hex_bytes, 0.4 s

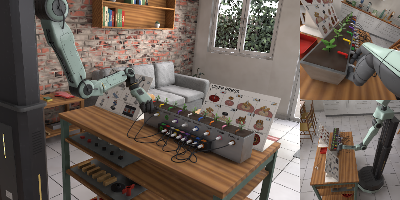R 17 534 1570, 21 97 15, 57 0 -82, 0, tips 20 43 128, 25 68 130, 8 54 75, -14 52 67. Base. Camera 1468, 2 28 96, 100 -5 0

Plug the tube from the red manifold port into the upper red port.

7898217E184C80972FFFF800800800800800800800800800800800800805800800
